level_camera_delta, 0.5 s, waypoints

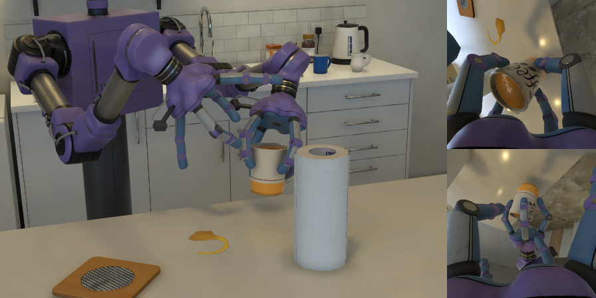R 14 405 1481, 69 70 16, 0 -22 98, 99, tips 0 -59 178, 146 0 157, 0 59 179, -146 0 157. L 89 508 1502, -23 80 -56, -59 34 73, 74, tips 0 49 178, 48 1 177, -2 -45 177, -50 0 178. Camera 1633, -1 29 96, 100 2 0

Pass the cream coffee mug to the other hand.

R522519512500500500495t500502501i500500499m500497500r500500500 L505498510506500497485t499471488i469494488m507537482r539508483
